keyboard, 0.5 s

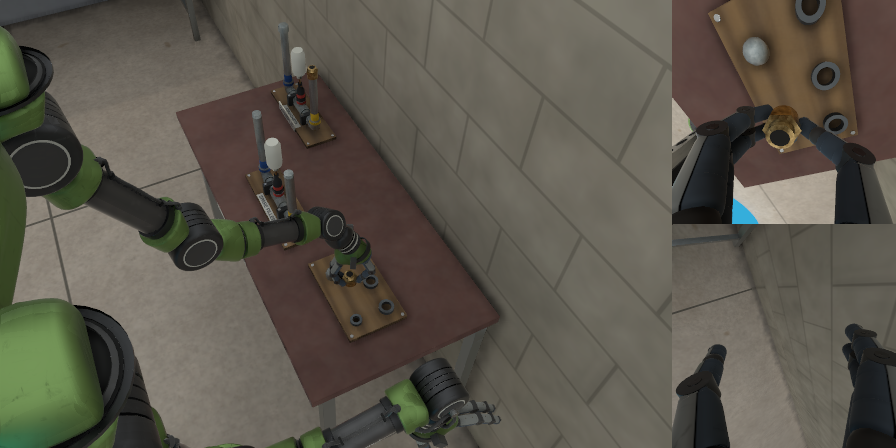R 214 1123 407, 54 83 14, 80 -56 24, 126, tips 0 -75 146, 12 74 147, -12 74 147. L 19 1287 865, -5 100 0, 100 5 0, 25, tips 0 22 144, 12 -20 146, -12 -20 146. Base. Camera 2129, -1 78 63, 100 1 0

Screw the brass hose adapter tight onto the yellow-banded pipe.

L> a39 r66 w57 q13 x15 thumb 0 0 2
